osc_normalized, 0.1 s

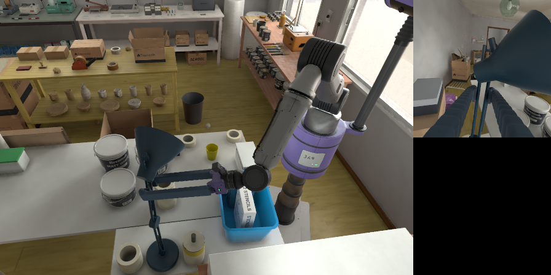R 762 -687 1315, 9 -93 -35, -100 -8 -4, 34. Camera 1294 -337 2113, -72 -18 -67, -26 97 2

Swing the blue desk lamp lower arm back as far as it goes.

[0.096, -0.003, -0.004, 0.002, 0.048, -0.005, 0.73]
